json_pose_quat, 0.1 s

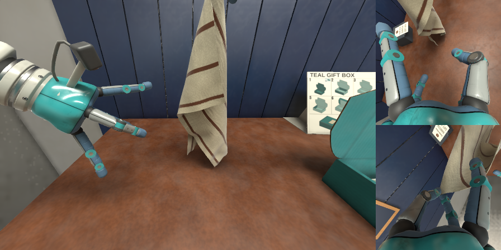R 487 -57 466, 69 21 -69, -29 96 0, 0, tips 0 0 123, 76 0 122, 0 8 126, -75 0 122. L 386 113 199, 40 -64 -65, -72 -66 20, 70, tips 0 42 124, 93 0 111, 0 -42 124, -95 0 110. Base. Head 0 28. Camera 168 0 323, 88 0 -47, 0 -100 0
{"right": {"position": [0.487, -0.057, 0.466], "rotation": [0.387, -0.134, 0.910, 0.056], "gripper": 0.000, "thumb": [0.000, 0.000, 0.123], "index": [0.076, 0.000, 0.122], "middle": [0.000, 0.008, 0.126], "ring": [-0.075, 0.000, 0.122]}, "left": {"position": [0.386, 0.113, 0.199], "rotation": [0.248, 0.848, -0.329, 0.334], "gripper": 0.070, "thumb": [0.000, 0.042, 0.124], "index": [0.093, 0.000, 0.111], "middle": [0.000, -0.042, 0.124], "ring": [-0.095, 0.000, 0.110]}, "base": [0.000, 0.000, 0.000], "head": [0.001, 0.489]}

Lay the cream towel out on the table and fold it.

{"right": {"thumb": [0.000, 0.017, 0.111], "middle": [0.000, -0.021, 0.105]}, "left": {"index": [0.097, 0.000, 0.108], "middle": [0.000, -0.042, 0.123], "ring": [-0.097, 0.000, 0.108]}, "head": [0.001, 0.490]}
